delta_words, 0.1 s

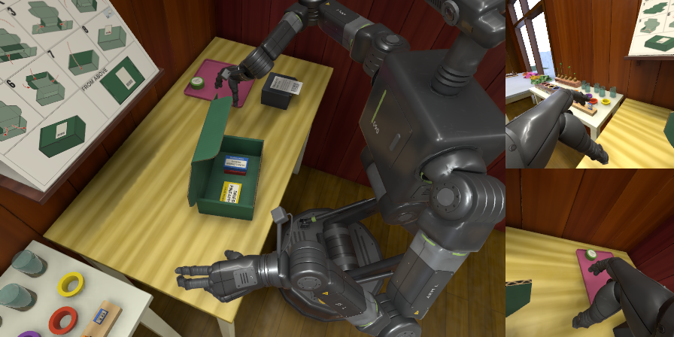R -64 732 849, -15 99 -2, -58 -8 81, 92, tips 15 -7 124, 24 100 126, 7 101 125, -10 40 66, -22 39 59. L -75 650 214, -58 72 38, 78 35 52, 96, tips 15 12 123, 24 -106 124, 6 -106 126, -10 -40 66, -21 -39 59. Base. Camera 852, 3 81 58, 100 -4 0

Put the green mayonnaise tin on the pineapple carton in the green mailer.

R left 33 down 6 away 43 tipnear 1 cw 10 tipleft 1 close 1t500500500i500500500m500500500r500500500l500500499 L right 0 tipaway 0t500500500i500500500m500500500r500500500l500500500 B500500500
